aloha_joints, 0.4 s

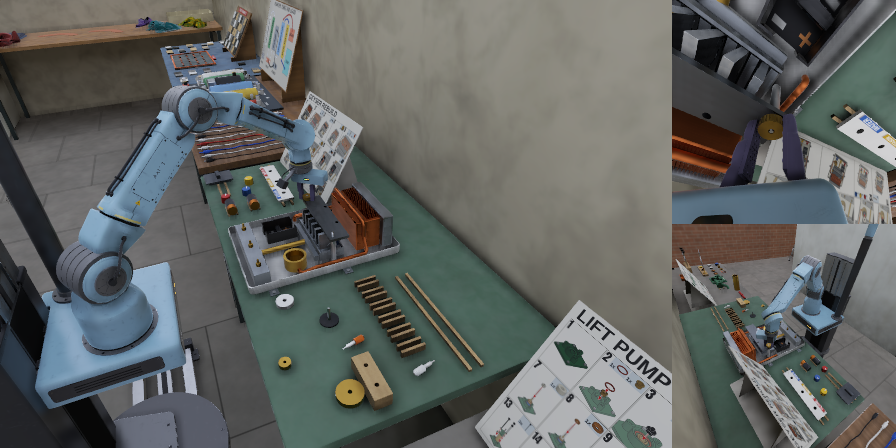R joints -32 45 -13 80 -7 65 -49, 607 249 102, 0 0 -100, -75 66 0, 25. Torso joints 455. Base. Camera 284 -844 772, 30 77 -57, 92 -38 -3
[-0.558, 0.790, -0.224, 1.401, -0.118, 1.135, -0.864, 0.35, 0.455, 0.000, 0.000, 0.000]

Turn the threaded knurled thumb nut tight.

[-0.694, 0.854, -0.485, 1.352, 0.080, 1.213, -0.121, 0.00, 0.456, 0.000, 0.000, 0.000]
